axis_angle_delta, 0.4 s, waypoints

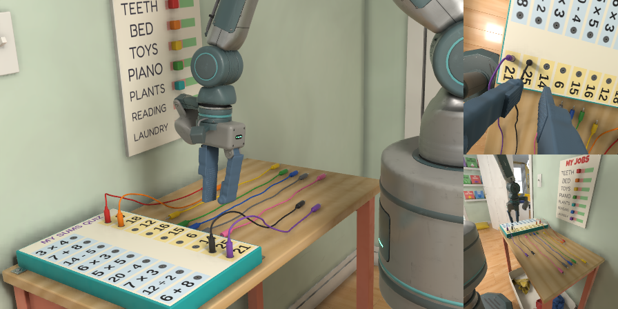R 488 5 127, 8 9 -99, 89 -46 3, 28. Base. Camera 187 1064 535, 23 -93 -29, -97 -22 -5

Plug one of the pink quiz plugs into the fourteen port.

position: 0.2 -6.2 -1.0; rotation: 0.86 -0.51 0.09 24.1
base: 0.0 0.0 0.0
